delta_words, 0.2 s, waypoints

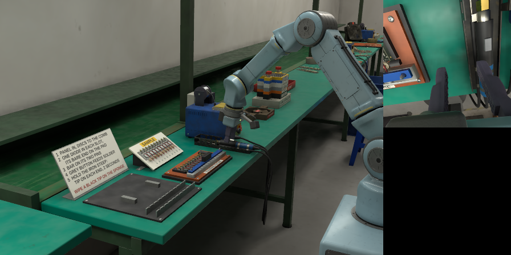R 130 497 1573, -14 99 8, 45 -1 89, 36. Base. Camera 546, 0 28 96, 100 -1 0

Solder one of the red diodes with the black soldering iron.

R right 17 down 3 away 22 tipaway 1 tipleft 2 B500500500
